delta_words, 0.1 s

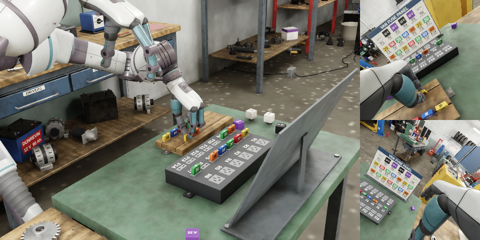R -122 255 850, 0 100 0, 81 0 -59, 119, tips 21 -14 152, 30 130 154, 6 130 155. L -1 573 1152, 0 100 1, -78 0 62, 0, tips 21 -44 153, 25 -69 155, 8 -54 91. Base. Camera 620, -2 42 91, 100 5 0

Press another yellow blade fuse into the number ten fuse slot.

L left 1 up 2t502485494i503516493m501501496
